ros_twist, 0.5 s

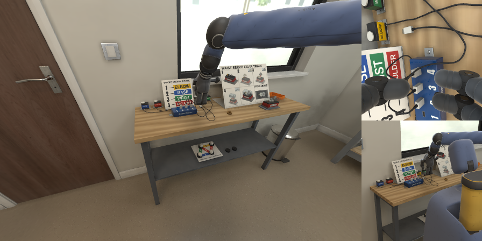R 826 -131 124, 54 7 -84, -84 -6 -54, 27, tips 0 -26 159, 15 24 160, -15 24 160. Base. Head -2 32. Camera 144 -8 397, 84 -3 -53, -4 -100 0

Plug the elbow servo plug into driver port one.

twist: {linear: {x: 0.054, y: -0.058, z: -0.006}, angular: {x: 0.48, y: 0.71, z: -1.28}}
gripper: {position: 0.027}
thumb: {thumb_x: 0.000, thumb_y: 0.000, thumb_z: 0.000}
index: {index_x: 0.000, index_y: 0.000, index_z: 0.000}
middle: {middle_x: 0.000, middle_y: 0.000, middle_z: 0.000}
cmd_vel: {linear: {x: 0.000, y: 0.000}, angular: {z: 0.000}}
head: {pan: 0.00, tilt: 0.00}
